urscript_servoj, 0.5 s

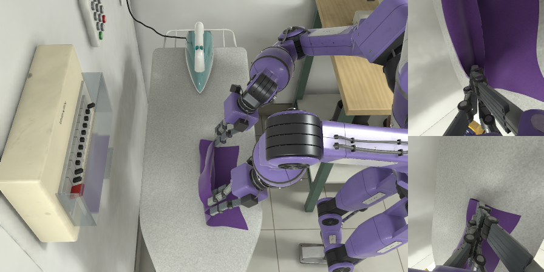R joints 47 48 -36 127 -146 97 152, 522 -131 967, 47 0 -88, -88 0 -47, 0. L joints 127 37 -144 127 -159 60 63, 542 98 957, 70 1 -71, -71 1 -70, 0. Torso joints 507. Camera 568 683 2072, 0 -59 -81, -100 1 -1
servoj([0.8272, 0.8403, -0.6303, 2.2092, -2.5428, 1.6955, 2.6533]) # right
rq_move(255) # right
servoj([2.2232, 0.6376, -2.5134, 2.2189, -2.7744, 1.0544, 1.0962]) # left
rq_move(255) # left
set_torso([0.507])

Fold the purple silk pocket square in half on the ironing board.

servoj([1.0522, 0.8300, -0.5252, 2.0796, -2.3499, 1.8162, 2.5779]) # right
servoj([2.4490, 0.8150, -2.4516, 2.0230, -2.0131, 0.5999, 0.3230]) # left
set_torso([0.508])
